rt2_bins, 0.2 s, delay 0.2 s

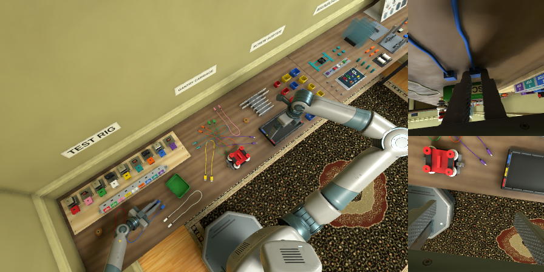R 438 -459 404, 0 0 -100, 0 -100 0, 128. L 570 283 19, 20 -79 -57, 97 25 0, 16. Base. Camera 297 123 1353, 32 -23 -92, -58 -81 0

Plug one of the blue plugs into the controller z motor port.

0 128 128 128 128 128 128 0 130 128 147 133 121 124 255 128 128 128
